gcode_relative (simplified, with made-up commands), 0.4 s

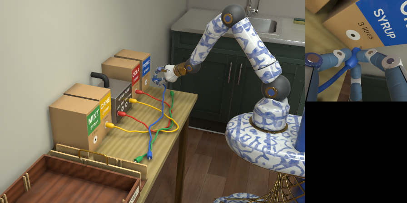R 623 -253 80, 78 -33 -53, -8 -90 44, 14, tips 0 -17 145, 8 5 145, -16 9 145. Camera 213 1365 838, 23 -85 -47, -96 -27 2

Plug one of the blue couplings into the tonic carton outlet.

G91 G1 X1.1 Y0.4 Z-16.6 A0.5 B1.1 C10.6 S0.1
